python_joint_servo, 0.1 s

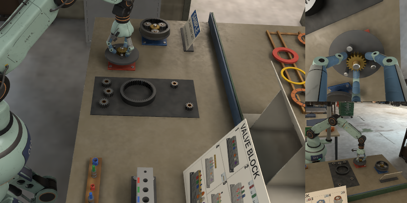R joints -40 43 73 -7 58 -77, 454 393 925, 1 -1 -100, -52 86 -2, 50, tips 0 -34 146, 29 17 146, -28 17 146. Torso joints 269. Base. Camera 265 -963 1893, 18 71 -68, 98 -19 7
arm.servo_j([-0.706, 0.752, 1.270, -0.128, 1.014, -1.343])
arm.gripper.move(0.050)
arm.move_thumb(0.000, -0.034, 0.146)
arm.move_index(0.029, 0.017, 0.146)
arm.move_middle(-0.028, 0.017, 0.146)
torso.move(0.269)
base.move(0.000, 0.000, 0.000)

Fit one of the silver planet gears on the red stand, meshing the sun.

arm.servo_j([-0.708, 0.729, 1.262, -0.126, 1.046, -1.345])
arm.gripper.move(0.051)
